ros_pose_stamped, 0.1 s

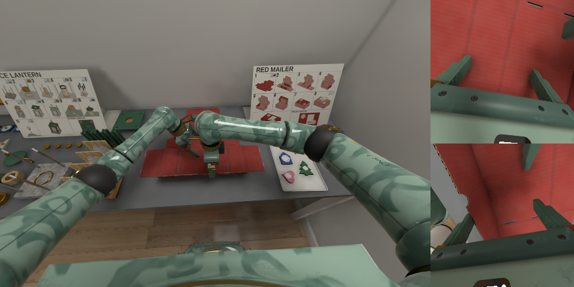R 443 -4 72, 4 0 -100, 100 0 4, 110. L 566 61 18, 0 -50 -87, -100 -1 0, 109. Base. Head -3 53. Camera 155 -4 572, 60 -3 -80, -5 -100 0
right_pose: {position: {x: 0.4428, y: -0.0036, z: 0.0723}, orientation: {x: 0.708, y: 0.706, z: 0.016, w: 0.013}}
right_gripper: {position: 0.1100}
left_pose: {position: {x: 0.5662, y: 0.0610, z: 0.0180}, orientation: {x: 0.686, y: -0.680, z: 0.184, w: 0.182}}
left_gripper: {position: 0.1094}
base: {forward: 0.0000, left: 0.0000, turn_left: 0.000}
head: {pan: -0.052, tilt: 0.930}

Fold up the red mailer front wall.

right_pose: {position: {x: 0.4680, y: -0.0038, z: 0.0728}, orientation: {x: 0.709, y: 0.705, z: 0.021, w: 0.018}}
right_gripper: {position: 0.0880}
left_pose: {position: {x: 0.5635, y: 0.0599, z: 0.0086}, orientation: {x: 0.685, y: -0.682, z: 0.180, w: 0.182}}
left_gripper: {position: 0.1100}
base: {forward: -0.0001, left: 0.0000, turn_left: 0.000}
